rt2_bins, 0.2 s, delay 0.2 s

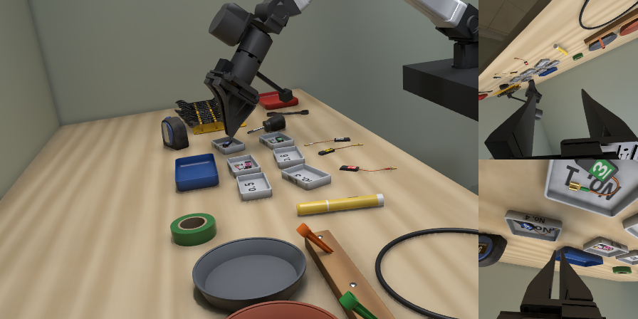R 641 -142 829, 59 27 -76, -44 90 -3, 8. L 294 228 938, 85 -28 -44, 42 87 26, 75. Camera 677 810 1089, -4 -95 -32, -99 9 -13

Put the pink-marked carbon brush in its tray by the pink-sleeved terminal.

0 128 157 122 125 118 184 229 128 128 128 128 128 128 0
